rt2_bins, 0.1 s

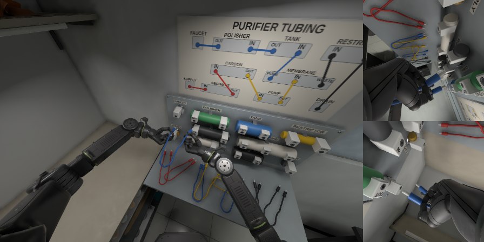R 499 -28 326, 61 46 65, 24 67 -70, 0, tips 14 38 91, 15 52 92, 5 38 53, -9 36 47, -18 35 43. L 521 38 301, 8 -94 34, 31 35 88, 0, tips 15 -30 91, 16 -45 92, 6 -37 54, -8 -34 49, -18 -34 44. Base. Head 0 44. Camera 136 1 745, 72 0 -69, 0 -100 0

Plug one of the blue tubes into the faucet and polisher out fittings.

0 128 128 128 128 128 128 255 128 128 128 128 128 128 128 128 128 128 128 128 128 128 128 134 127 130 129 125 126 255 128 128 128 128 128 128 128 128 128 128 127 127 128 128 128 128 128 128 128 128
